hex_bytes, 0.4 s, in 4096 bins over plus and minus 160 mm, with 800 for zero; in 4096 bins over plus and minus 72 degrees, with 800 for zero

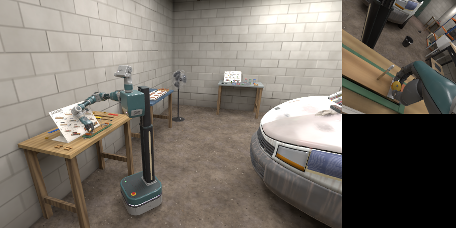R -765 719 1582, 1 100 1, 93 0 -36, 19, tips 14 30 124, 24 63 126, 6 65 125, -9 40 59, -21 40 54. Base. Camera 768, 0 33 94, 100 0 0

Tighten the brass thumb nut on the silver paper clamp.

8117F6812803800CE5F617FC7B582380482480880981980E7F480C7FE7FB80E7E9800800800
